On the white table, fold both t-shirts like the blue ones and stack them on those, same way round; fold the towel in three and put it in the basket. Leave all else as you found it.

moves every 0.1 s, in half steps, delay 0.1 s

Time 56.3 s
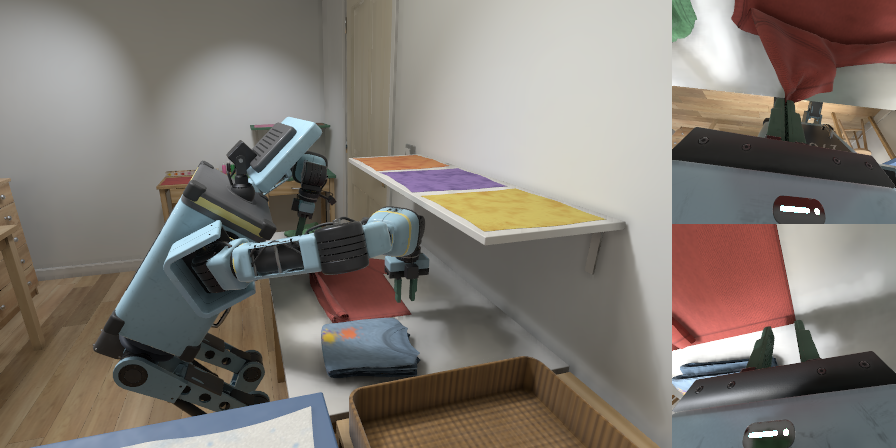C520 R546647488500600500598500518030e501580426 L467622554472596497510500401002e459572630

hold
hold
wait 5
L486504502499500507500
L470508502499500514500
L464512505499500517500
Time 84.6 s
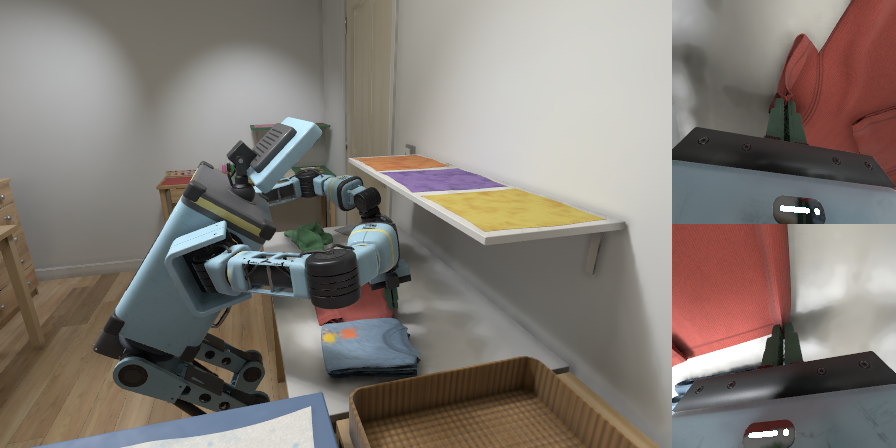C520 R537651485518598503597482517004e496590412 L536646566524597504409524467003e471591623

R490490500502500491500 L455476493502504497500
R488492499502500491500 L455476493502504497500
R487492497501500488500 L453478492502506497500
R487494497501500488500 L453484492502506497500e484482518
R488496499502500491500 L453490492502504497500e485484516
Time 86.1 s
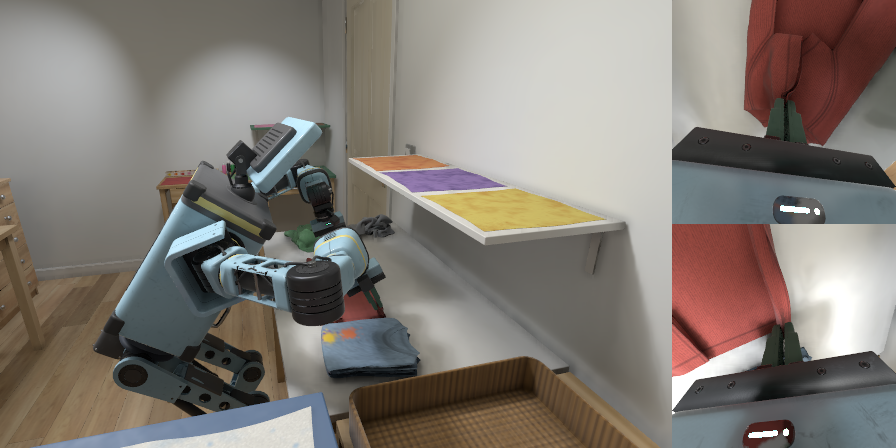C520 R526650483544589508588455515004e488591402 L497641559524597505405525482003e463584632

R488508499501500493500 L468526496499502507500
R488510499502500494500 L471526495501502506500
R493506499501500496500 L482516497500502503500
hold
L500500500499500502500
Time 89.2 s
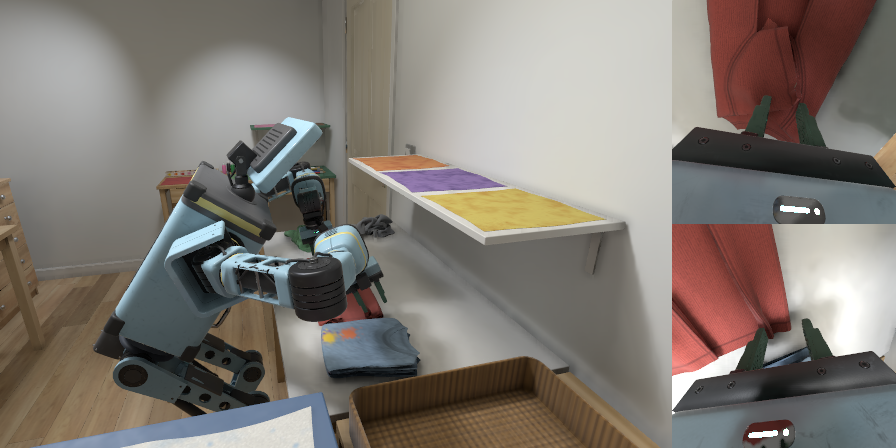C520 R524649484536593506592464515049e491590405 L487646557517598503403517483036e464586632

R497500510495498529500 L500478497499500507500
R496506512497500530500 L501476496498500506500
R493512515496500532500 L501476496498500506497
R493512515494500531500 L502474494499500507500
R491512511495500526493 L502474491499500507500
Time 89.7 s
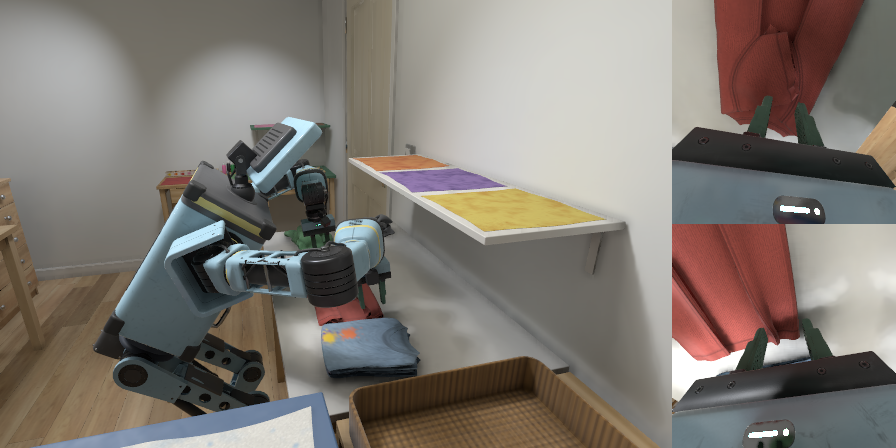C520 R523651488507600501598493517049e496588413 L488639556511599502402511482033e464584631

R482510504498500516500 L501476486
R472506494499500504487 L501478483
R463502489 L502480481e506482482
R460500487500500500482 L502482478e507480478
R461500485 L502486478
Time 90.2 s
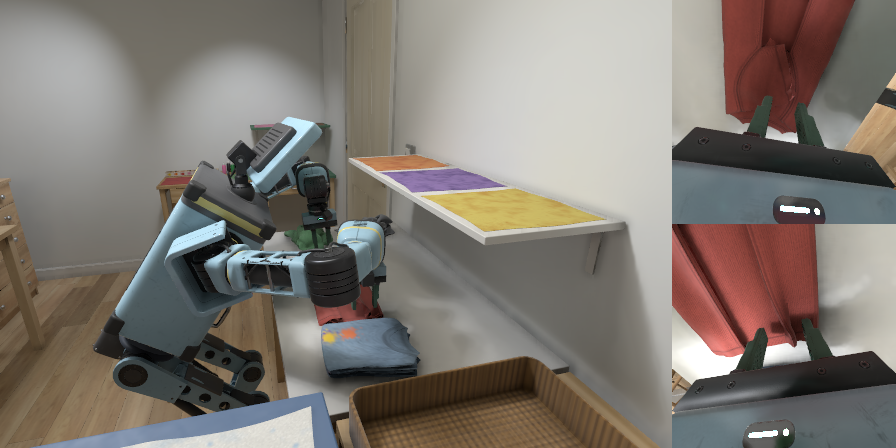C520 R515652486500600500598500517038e496589412 L488633551509600501402509483033e465579626

R467498484500500500492 L503488480
R479494491 L503490482
R490492497e496490499 L502492484
R496484499 L501494486
R497476500 L501496486
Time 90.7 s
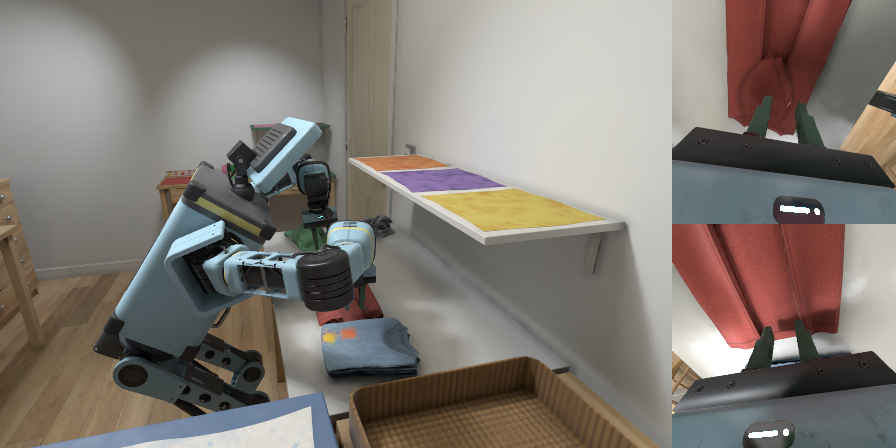C520 R510650484500600500599500517030e493588409 L488630547509600501402509483033e468578622

R498470499 L503498487
R498466499 L503498490
R500464500 L502498491
R499466502 L499498492
R499480502 L499500494
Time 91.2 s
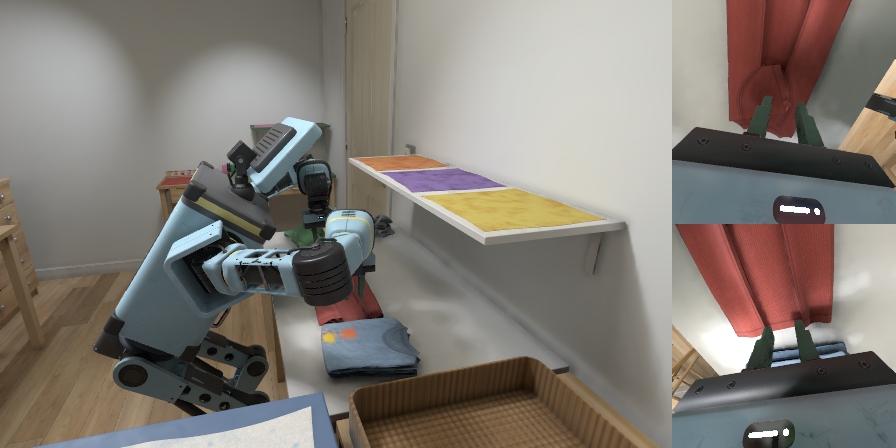C520 R509641484500600500599500517030e492585409 L489630544509600501402509483033e469577619

R500492500
hold
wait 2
B498497500
B496491500
B494484500
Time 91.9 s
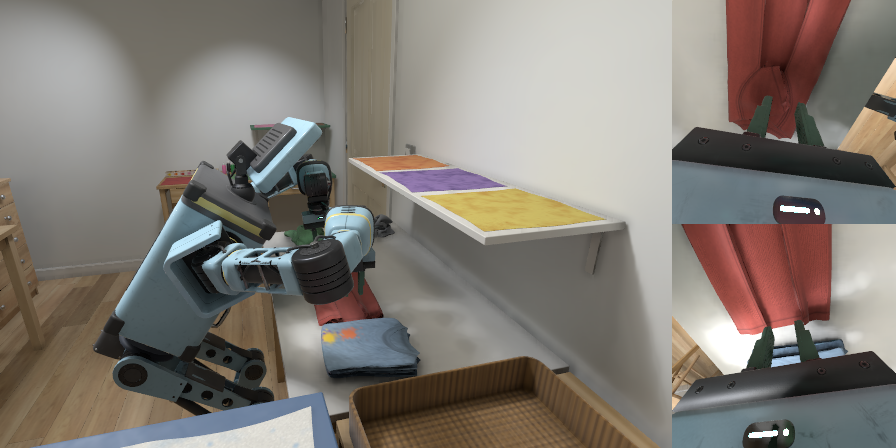C520 R509640484500600499599500517030e492584407 L489630543509600501402509483033e469577617

B491478500
B489473500
B488470500
B487467500
B486466500
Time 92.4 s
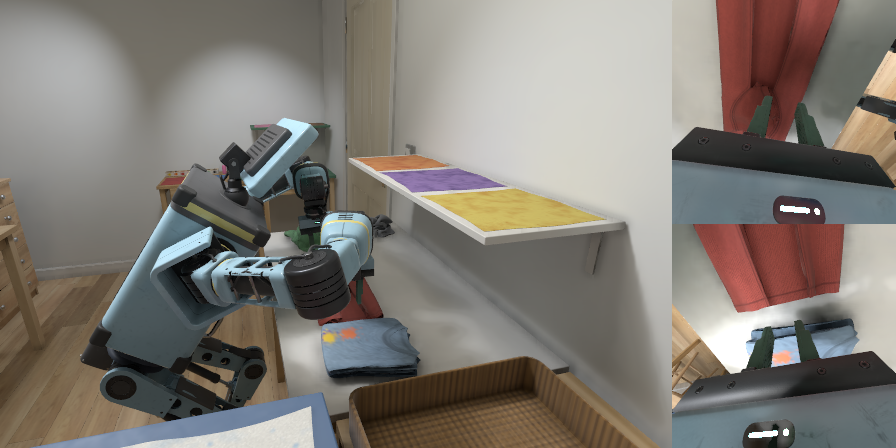C520 R507640468500600500599500517030e489584391 L486630528509600501402509483033e466577601

B487467500
B487469500
B488472500
B490475500
B492480500
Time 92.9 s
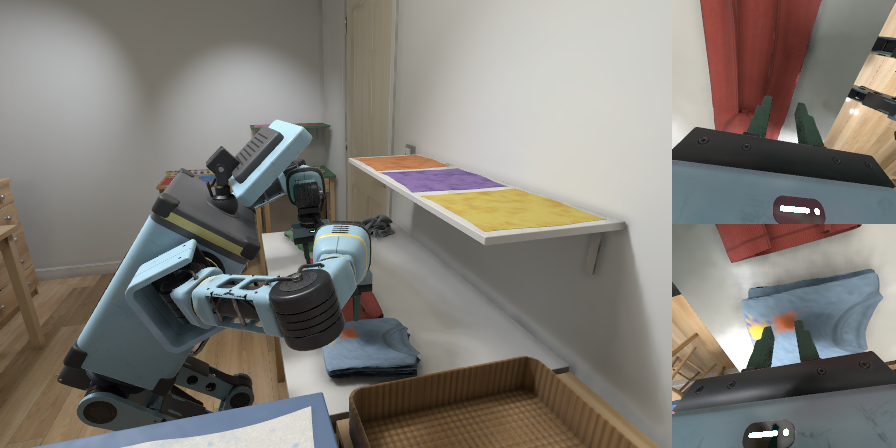C520 R504640450500600500599500517030e486584373 L483630509509600501402509483033e463577583

L502500501 B495486500
B497493500
hold
hold
hold
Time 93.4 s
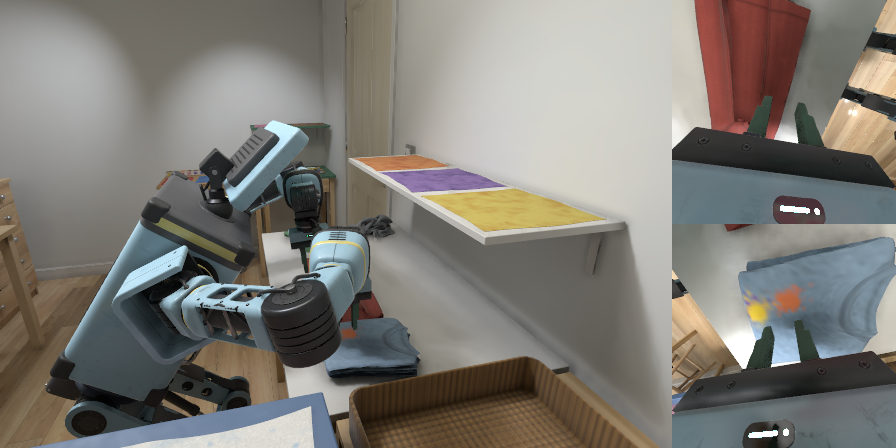C520 R503640444500600500599500517030e486584369 L482630504509600501402509483033e463577579

hold
hold
hold
hold
R514500518503500500500 L498504499503500500500
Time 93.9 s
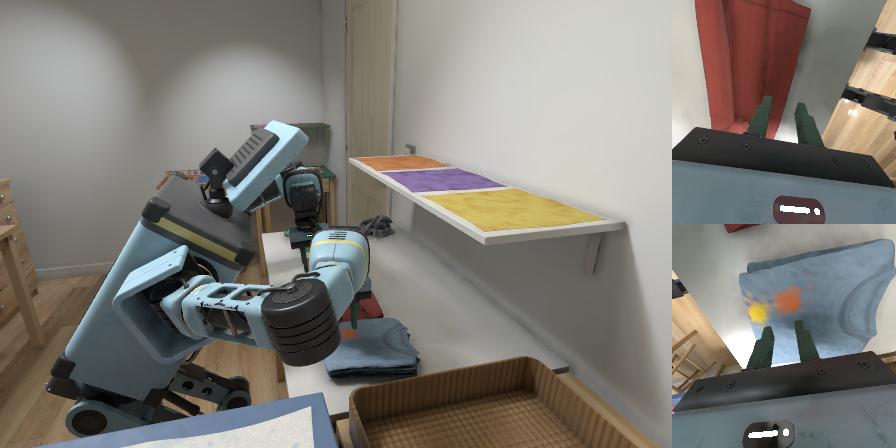C520 R503640445500600500599500517030e486584369 L482630504509600501402509483033e463577579

R528500539506500502500 L498508496507500498500
R533500549506500502500 L501510493507500498500
R536500551507500501500 L501512488508502499500
R536500551510500500500 L499514484510502497500
R536500551509500502503 L500516480510500497500
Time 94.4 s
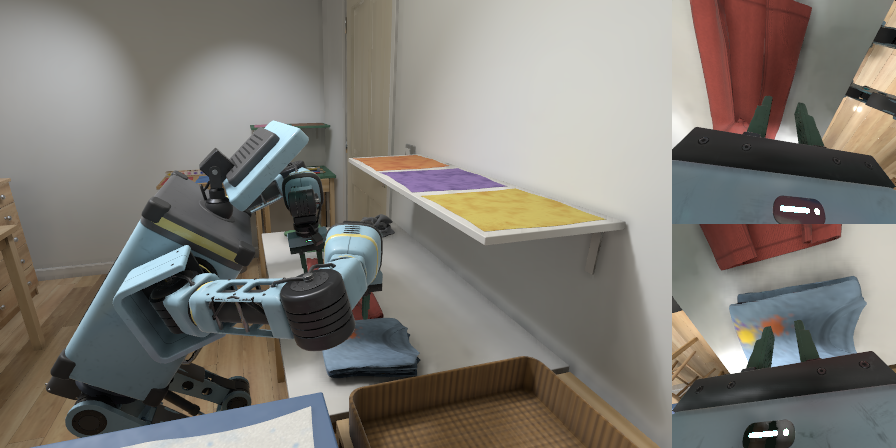C520 R512640457499600506599500517030e492585379 L482633501511599508402512484033e465576573

R536500551509500502500 L504518475510500497500
R535500550510500500500e517498536 L505520474510500497500
R533500549512500501500 L505522471511500496500
R530502546513500503500 L506522466512502497500
R527510544514500501500 L509524462514502498500
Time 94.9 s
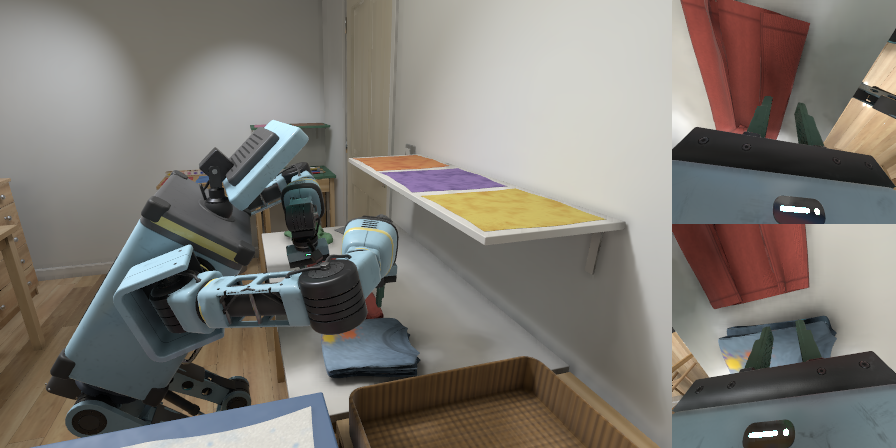C520 R521640471497599516598501517033e497586389 L484639493513597519402516486033e470576560

R525514537513502500500 L511524460514500498500
R516510522 L507514475e513522464
R504504508503500500500 Le514542495
L500500500e515554504
Le514554505
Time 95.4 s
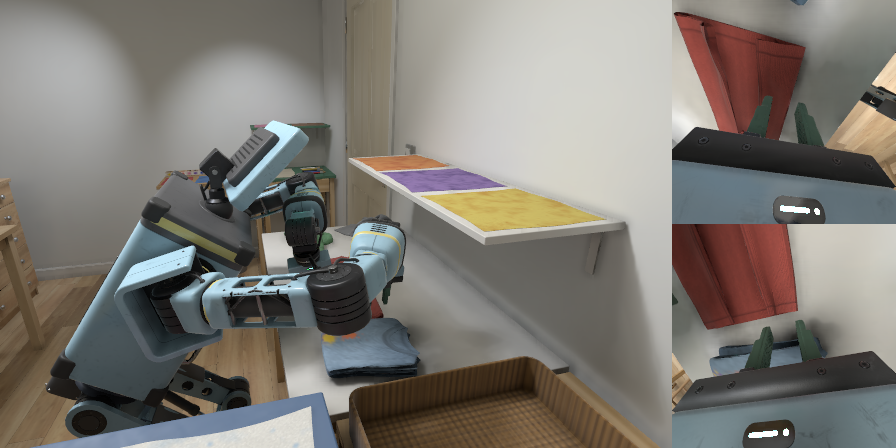C520 R524642476496598522599500517033e499589392 L485642488514596525402518487033e474584551

R502500501502500501500 L504502495e511550496
R510510513506500502500 L509512479506502499500e509532469
R516522525509500502500e509518515 L513522460511502499500
R518522529512500501500e507512513 L518524451512502497500
R513520525510500500500 L516522454510500497500e502518436
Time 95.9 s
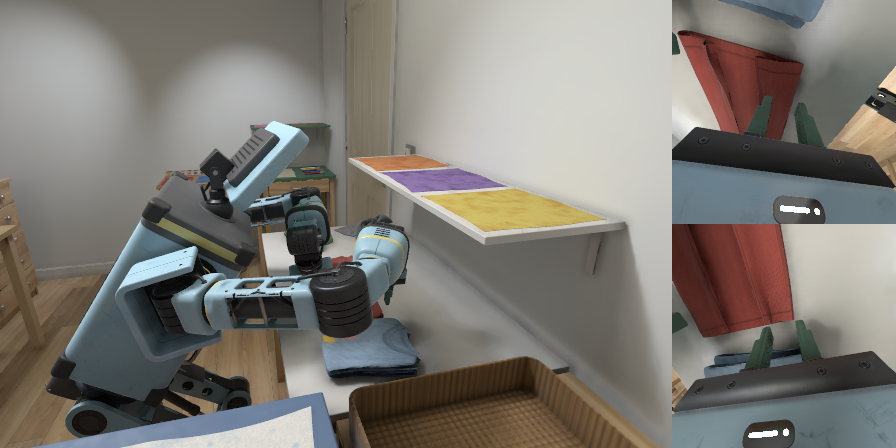C520 R527645481495596528599500517033e500591394 L488646480515594531402519489033e476592541

R507514513507500501500 L508514473506500499500e502526461
R504504505503500500500 Le500508490
L500500500
hold
L500502500
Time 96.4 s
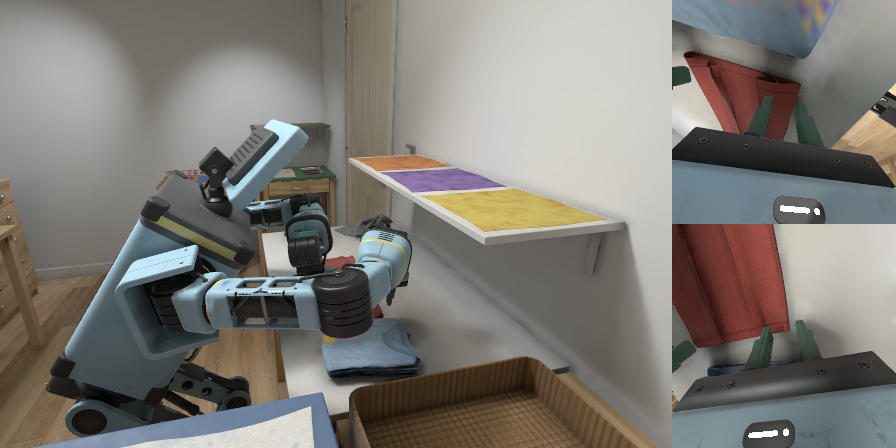C520 R528647483495595530599500517033e501592395 L489647477515593533402520490033e476594536

R501508498 L498508499
R500514500500500500497 L496514499500500500497
R500520500 L496518499
R502520501 L494518498
R502522501 L494520498
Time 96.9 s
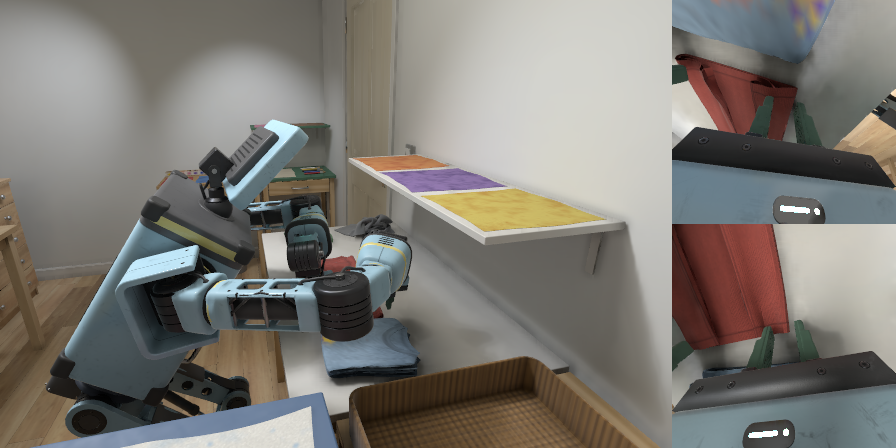C520 R528651483495595530599500517030e501594395 L488651477515593533402520490030e476597536

R500522500500500500497 L494520498500500500497e500498500
R500520500 L496518499e500494497
R501516498 L496514499
R502508501
hold
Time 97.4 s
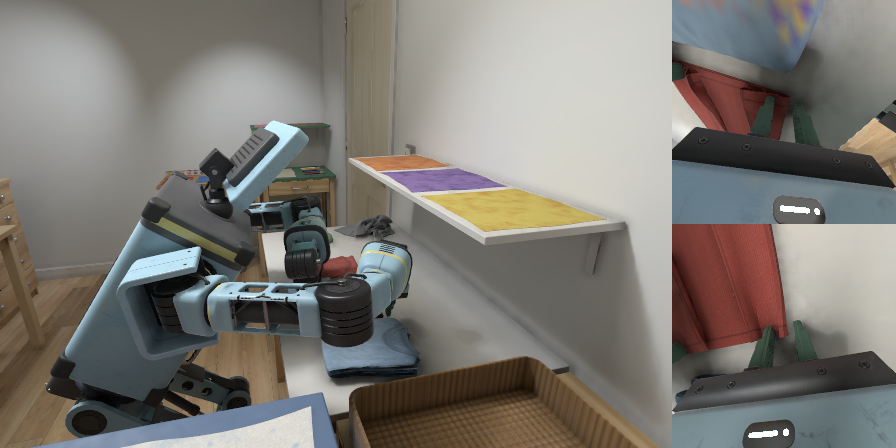C520 R528656483495595530599500517027e501597395 L486655476515593533402520490027e476597535

R500500500 L500500500
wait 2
R500502500 L500502500
hold
R500502500 L500502500
R500504500 L502502501
hold
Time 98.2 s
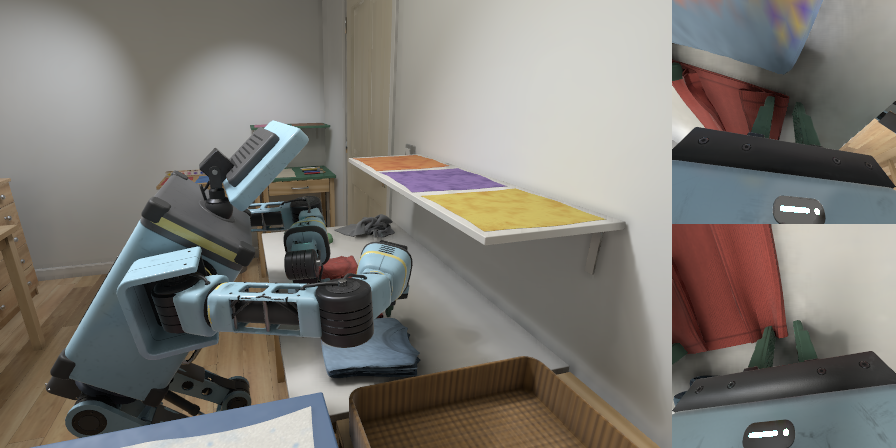C520 R528656483495595530599500517027e501597395 L486655476515593533402520490027e476597535

R500502500500500500496 L502504501500500500495
R499502502 L502502501
R499502502500500500494 L503502502500500500495
R497502500
R497502500500500500495 L504500501501500498495
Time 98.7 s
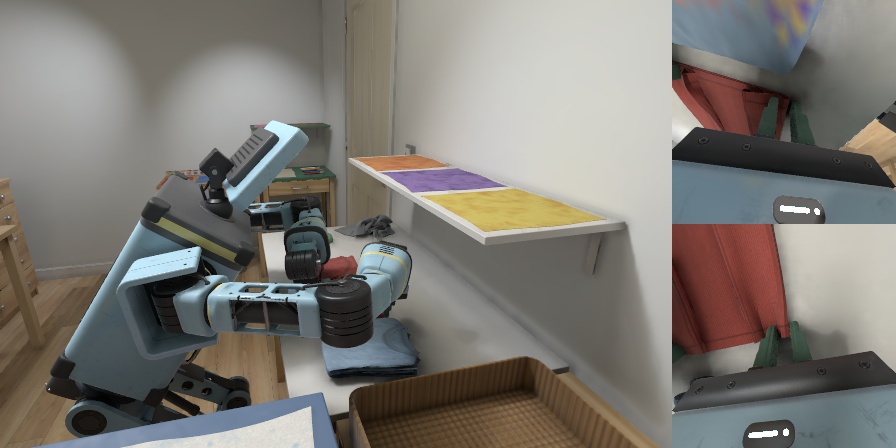C520 R528656483495595530599500517018e501597395 L487656477515593533402519490018e476597536

R497502500
R497502500500500500496 L504500501500500500497
R496502499 L504502501
R498502499500500500497 L504502501498500499497
R498504499
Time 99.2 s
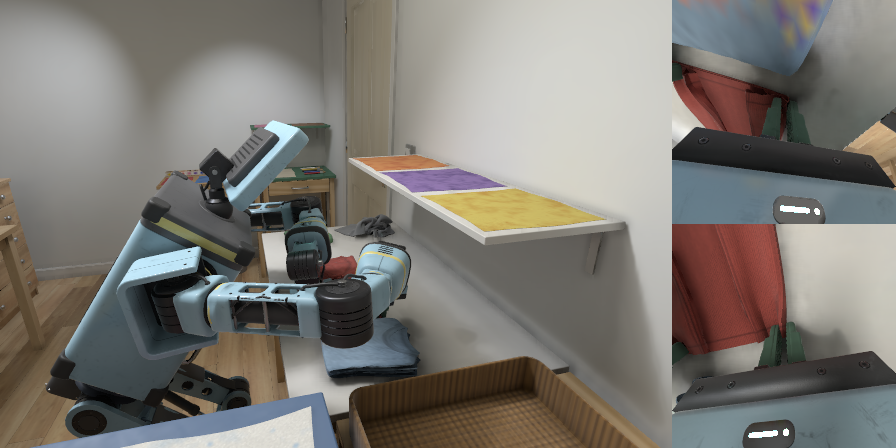C520 R527656483495595531599500517004e501597394 L488656477515593533402520490005e476597536

R497504500 L503502502500500500495
R496502499 L504502501
hold
hold
hold
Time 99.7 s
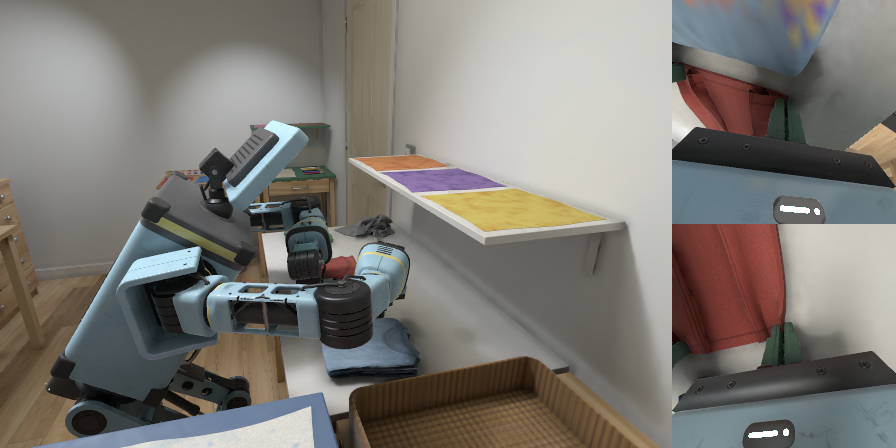C520 R527656483495595531599500517004e501597394 L488656477516593533403520490002e476597536

hold
R498504499
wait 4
R500502500
hold
hold
R500488503497500498500 L499490502497500500500e498478506
R502472504494500495500 L496476505494500498500e496458512
R501462508492500494500 L497466508492500497500e496460522
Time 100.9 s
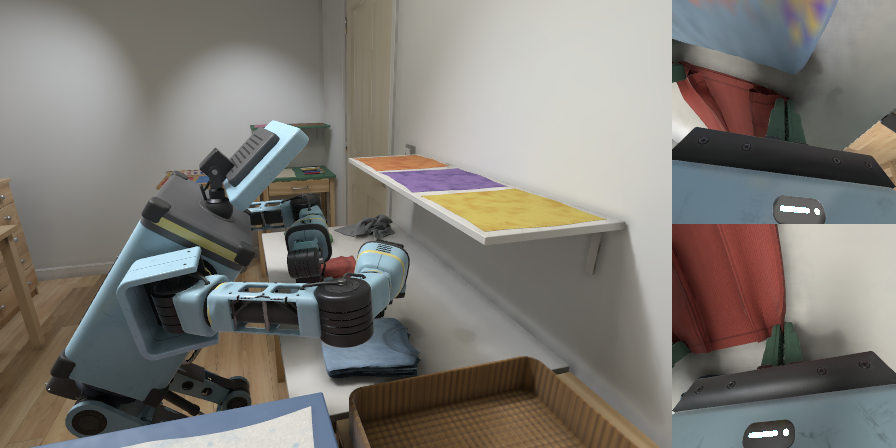C520 R527653483496596529599499517004e501595395 L488653477517594531403521490002e476593537

R498460509492500494500 L494460508492500497500e493458522
R496454512491502493500 L493456509491500495500e489446524
R493454512489502491500 L493454512489502494500
R491454515490502490500 L493454515489502494500
R491454518490502490500 L492456517489500494500
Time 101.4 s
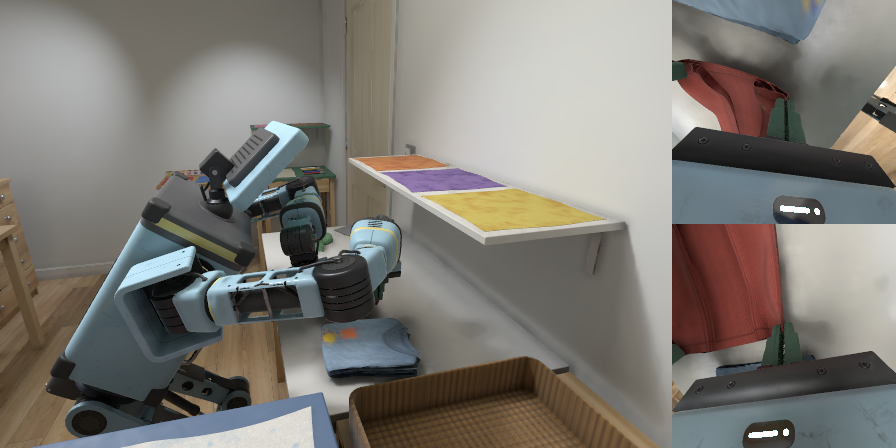C520 R525641486504598520599493515004e501586401 L486641480522595522404525488002e473582546

R491456518489500491500 L491458518491500495500
R490458520489500491500 L491458521489500494500
R490460523491500493500 L492460524491500493500
R488462526491500493500 L490460525491500493500
R488464526489500494500 L489464524489500494500e484480543
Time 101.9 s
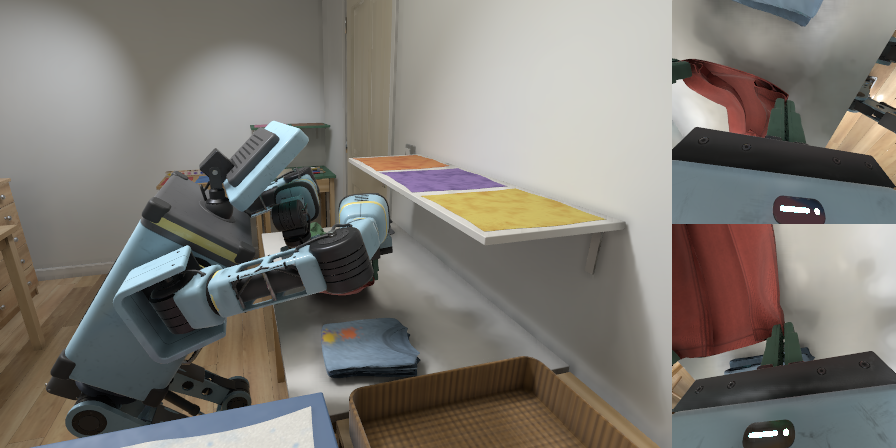C520 R522630492512599510598486516004e500577411 L484630486528595513405529486002e471577557

R490468525489500494500 L489468524489500494500
R490470525491500493500 L490472525492500494500
R490476523492502494500 L492476524494500495500
R495486514 L495486514
R499496504 L498496503
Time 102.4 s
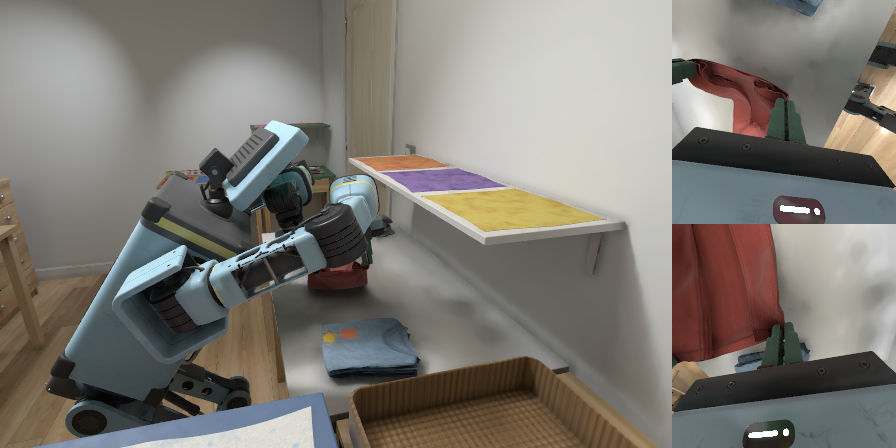C520 R520623498517599502597483517004e498571420 L481623493532595506407532484002e467574567

L501500498500500500500
hold
hold
hold
hold
hold
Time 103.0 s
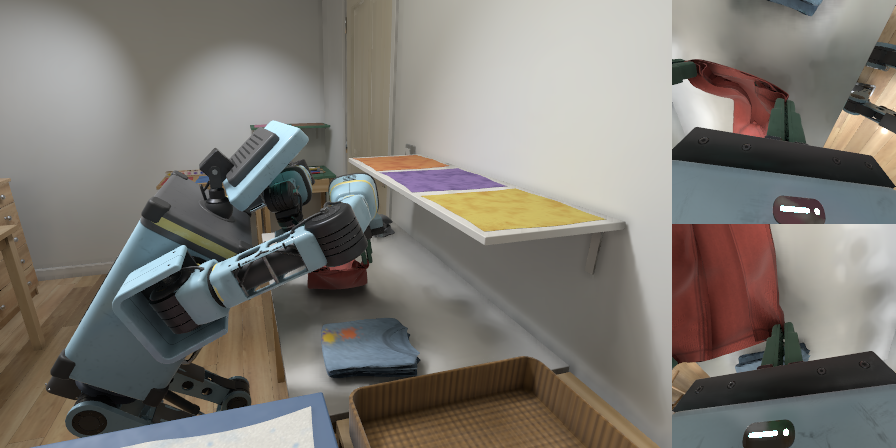C520 R520623498517599503597483517004e498571420 L482623492532595506407532484002e467574567

B500503500
B501507500
B501511500
B501515500
L499500502 B501519500
B501523500
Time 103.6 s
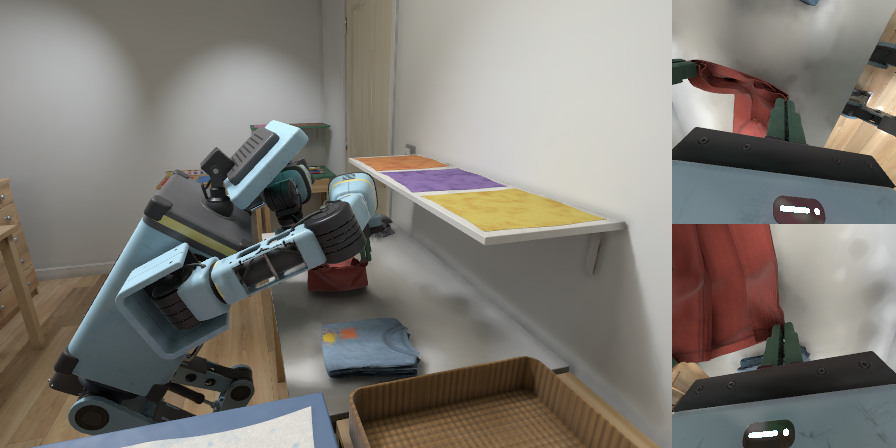C520 R519623503517599503597483517004e497571427 L481623498532595506407532484002e466574573

B501527500
B502530500
B502532500
B502533500
B502535500
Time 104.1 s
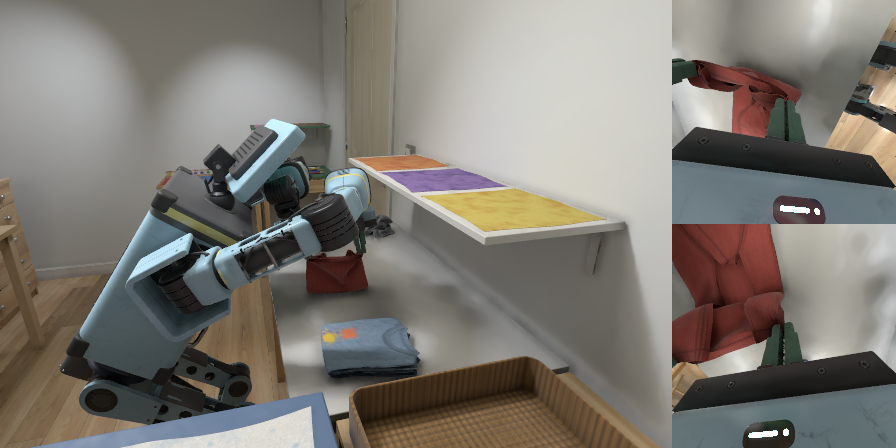C520 R517623519517599503597483517004e494571443 L478623514532595506407532484002e463574590

B502536500
B502537500
B503537500
B503536500
B502535500
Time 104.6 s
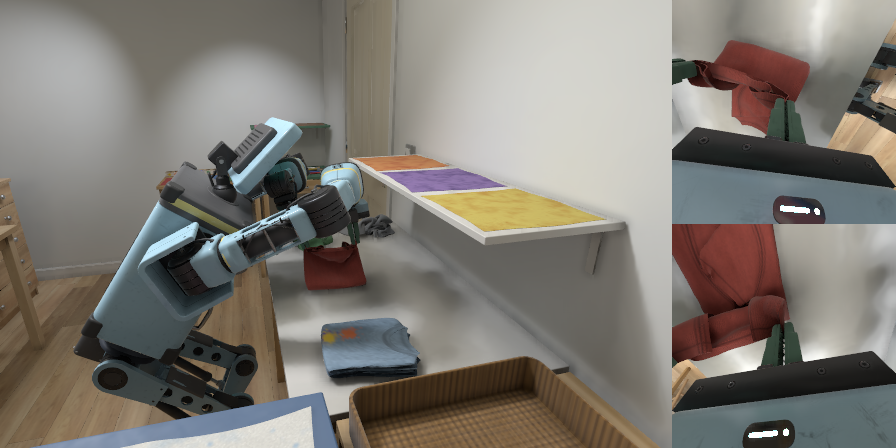C520 R513623540517599503597483517004e491571463 L474623534532595506407532484002e460574610

B502534500
B502531500
B502528501
B501526500
B501522500
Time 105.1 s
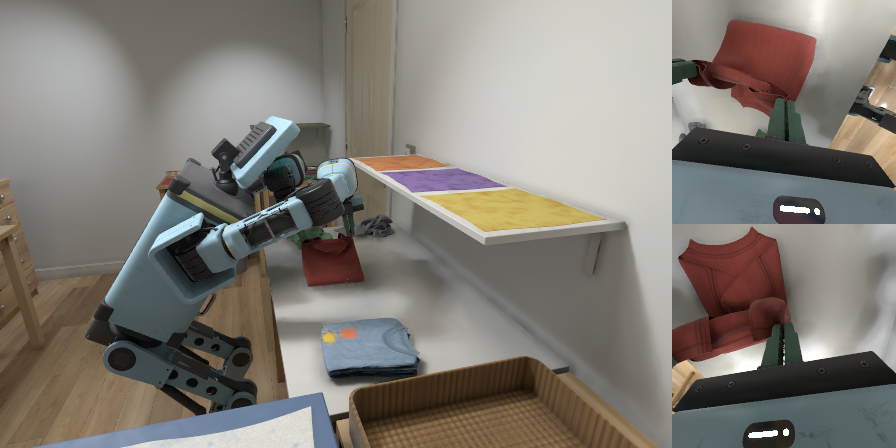C520 R510623557517599503597483517004e488571480 L472623551532595506407532484002e457574627

B501518500
B501514500
B501510500
B500505500
hold
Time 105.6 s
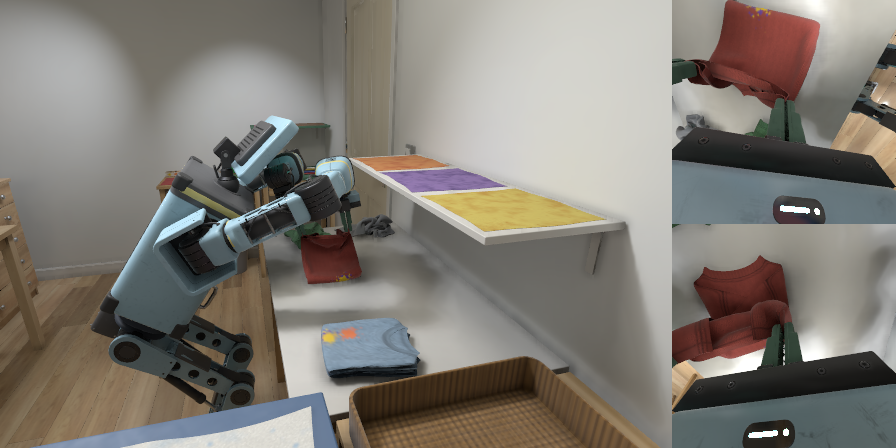C520 R509623565517599502597483517004e487571487 L470623559532595506407532484002e455574633

hold
hold
hold
hold
hold
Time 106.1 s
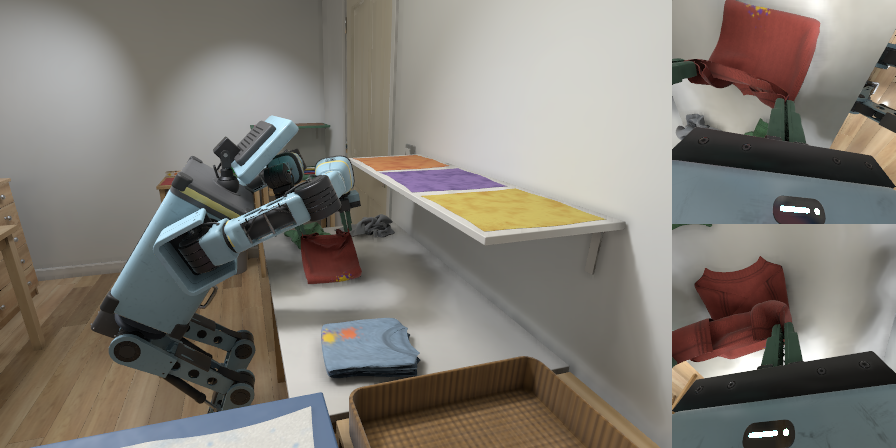C520 R509623565517599503597483517004e487571487 L470623559532595506407532484002e455574633

hold
R504510488493500499500 L504512488493500499500
R510522475483500499500 L508522476483500499500
R513530470478500498500 L510528470478502498500
R514532473476502499500 L512530471476502499500
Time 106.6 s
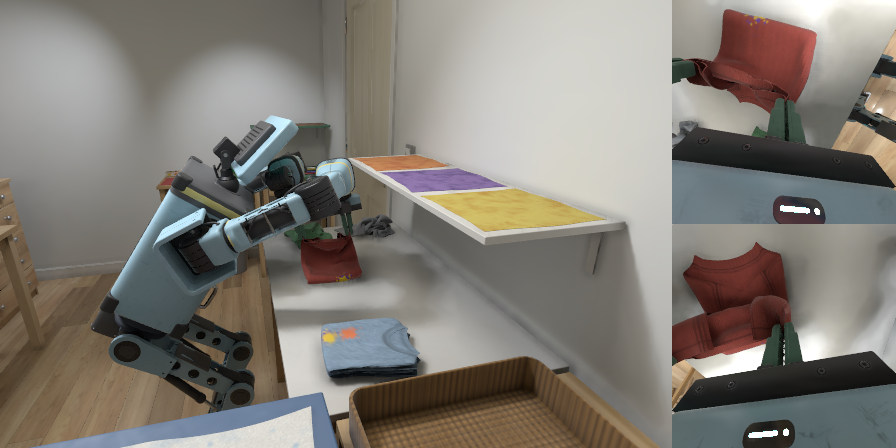C520 R510627560517598492597484519004e487572488 L472627555532595496407531481002e457579634

R513534477476502499500 L511534476474500498500
R511536483474500498500 L509536482473500499500
R510536487473500499500 L509534489471502498500
R509532492472502501500 L508532493470502500500
R508530496473502499500 L506530495472502501500
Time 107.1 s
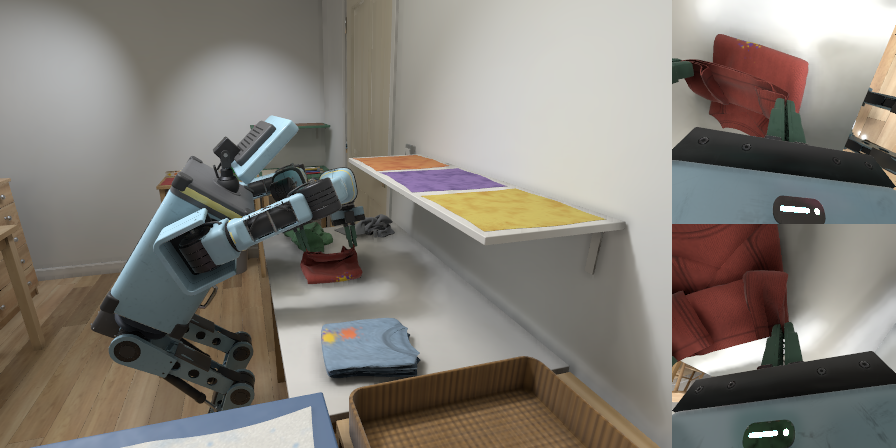C520 R513636556518593468597489521004e488575498 L474636550533590471407526474002e457593643

R507526498476502499500 L506526495477502500500
R502516497486502499500 L502516497487500500500
R500504497496500499500 L500506500496500499500
hold
L500500500
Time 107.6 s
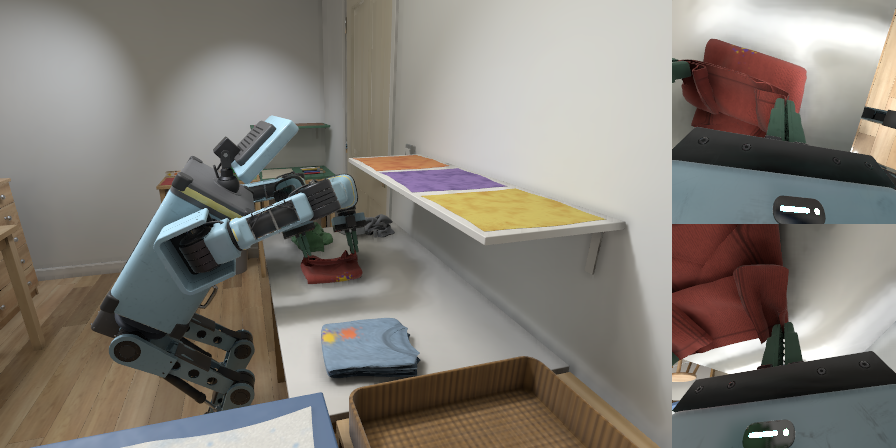C520 R514640555518589457597490521004e487577504 L475640550533586461407523472002e455600648

hold
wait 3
B500505500
B501512500
R499500504 B501520500
B501526500
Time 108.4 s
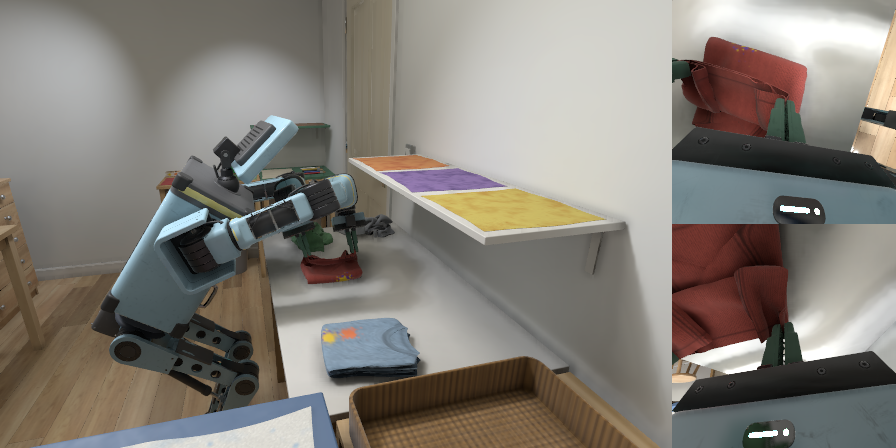C520 R514640558518589458597490521004e486577509 L475640553533586462407523472002e454600653

B502529500
B502528499
B501524499
B501517500
B501509500
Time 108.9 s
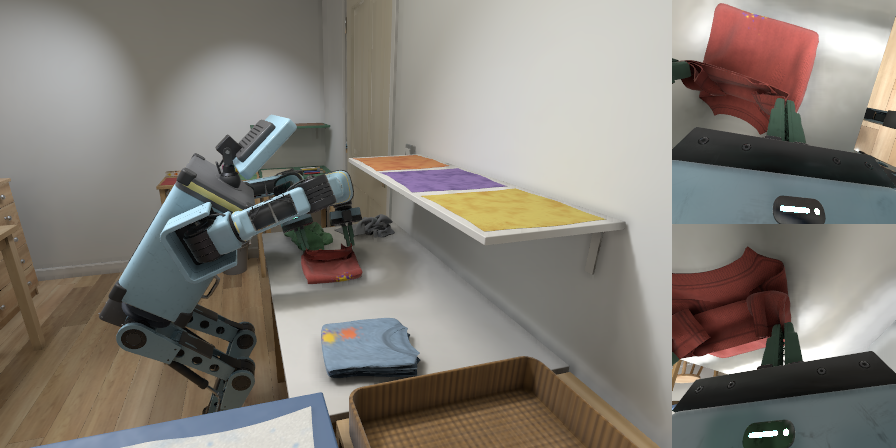C520 R511640573518589457597490521004e484577522 L472640567533586461407523473002e452600666

hold
hold
hold
hold
hold
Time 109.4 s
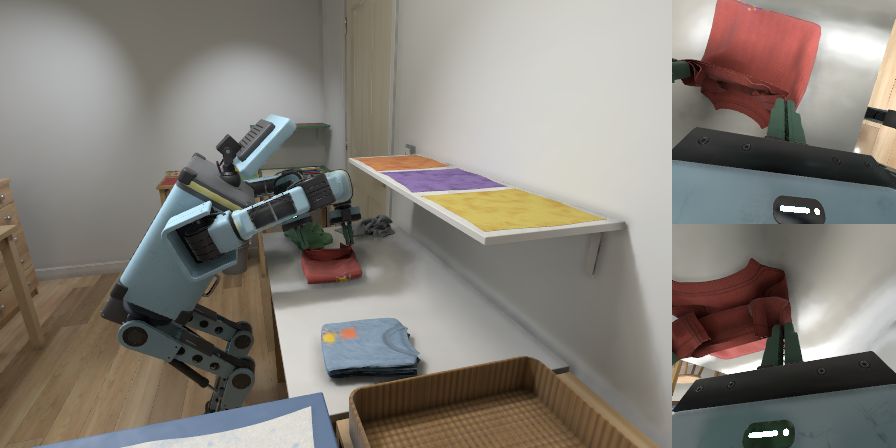C520 R511640574518589457597490521004e484577523 L472640568533586461407523473002e452600667

hold
hold
R501512506494500501500 L499510504494500501500
R500524513488500499500 L499522512488500499500
R499530517486500499500 L499530517486500499500
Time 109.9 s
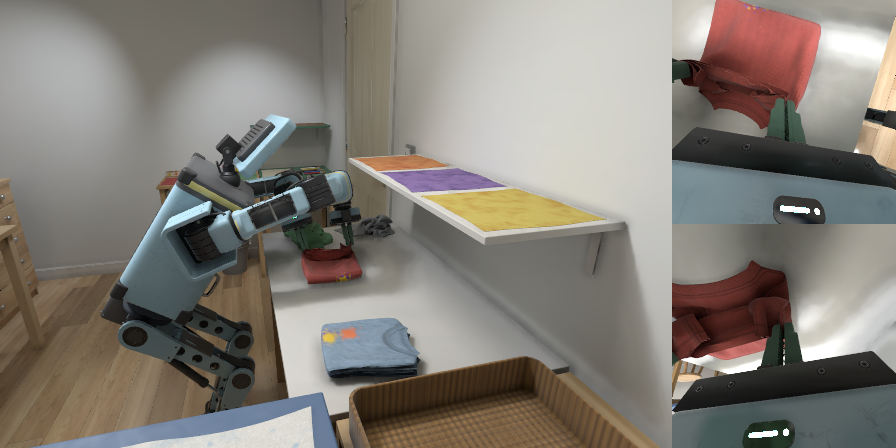C520 R511642575518587454597491521004e484579527 L472642569533584458407523472002e451603670

R499528517486500499500 L499530517484500501500
R499530514486500499500e486514550 L499528514486500499500
R500526513488500499500e483504548 L499524512487500497500
R501514508493500499500 L499514507
L500504503497500500500
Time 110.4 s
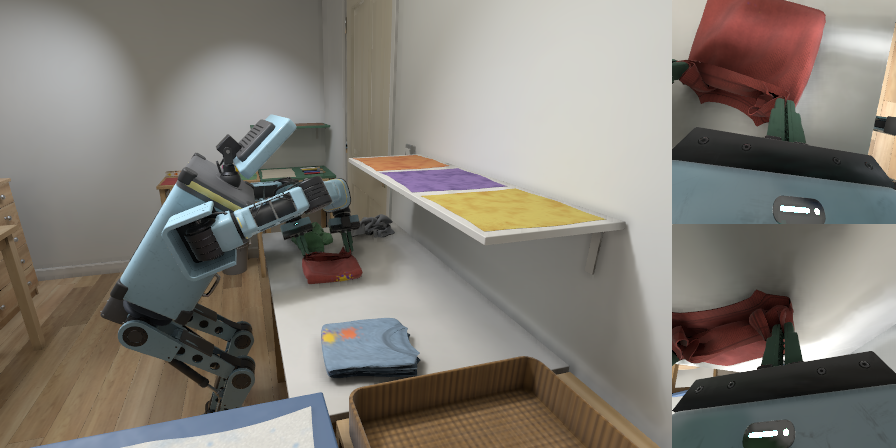C520 R511649579518581444597493522004e480583538 L472649573534578448407520469002e445612678

hold
R500500500
hold
hold
R500492500496500499500 L500492500497500500500
